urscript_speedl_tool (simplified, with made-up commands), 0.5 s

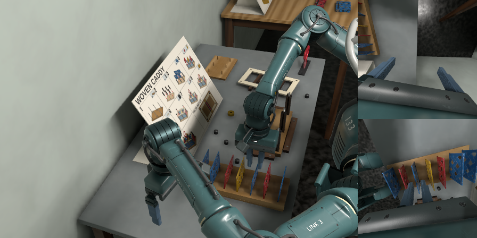R 158 838 798, 0 100 -1, -93 0 37, 19. L -73 739 594, 0 100 0, -55 0 -84, 110. Base. Camera 954, -5 63 77, 100 8 0

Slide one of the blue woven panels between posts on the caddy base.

right: speedl(in_tool([0.004, -0.001, 0.027, -0.01, -0.02, -0.02]), a=5)
right: rq_move(212)
left: speedl(in_tool([0.000, 0.000, 0.000, 0.00, 0.00, 0.00]), a=5)
left: rq_move(0)
set_base([0.000, 0.000, 0.000])
